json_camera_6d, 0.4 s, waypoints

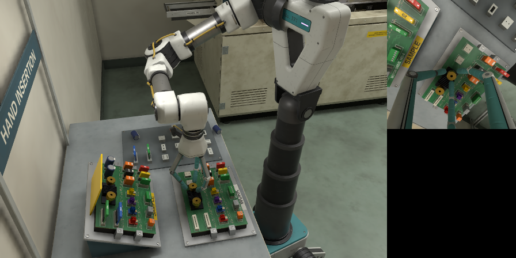R -3 176 1122, -1 80 60, 96 -16 22, 32, tips 0 -22 199, 20 11 200, -20 12 199. Base. Camera 892, -1 -79 -61
{"arm": {"position": [-0.003, 0.176, 1.122], "rotation": [-0.266, -0.581, 0.769, 0.964, -0.155, 0.215], "gripper": 0.032, "thumb": [0.000, -0.022, 0.199], "index": [0.020, 0.011, 0.200], "middle": [-0.020, 0.012, 0.199]}, "base": [0.000, 0.000, 0.000]}

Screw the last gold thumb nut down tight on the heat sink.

{"arm": {"position": [-0.003, 0.176, 1.122], "rotation": [-0.958, -0.177, 0.226, 0.287, -0.576, 0.765], "gripper": 0.032, "thumb": [0.000, -0.022, 0.199], "index": [0.020, 0.011, 0.200], "middle": [-0.020, 0.011, 0.199]}, "base": [0.000, 0.000, 0.000]}
